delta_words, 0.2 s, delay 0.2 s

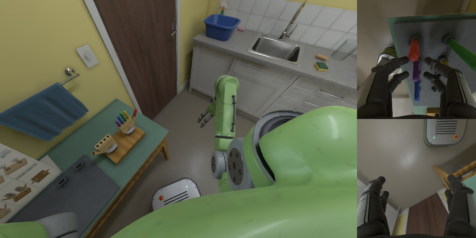R 196 585 379, 0 100 0, -93 0 -36, 126, tips 18 -74 147, 18 74 147, -18 74 147, -18 -74 147. L -654 734 -335, 16 97 20, -78 0 62, 32, tips 19 24 147, 18 -24 147, -18 -24 146, -18 24 146. Base. Camera 804, 0 84 55, 100 0 0

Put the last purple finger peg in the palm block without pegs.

R right 0i500500500m500500500r500500500 L right 1 down 1 away 2 open 1t500500500i500500500m500503500r500497501 B500500500
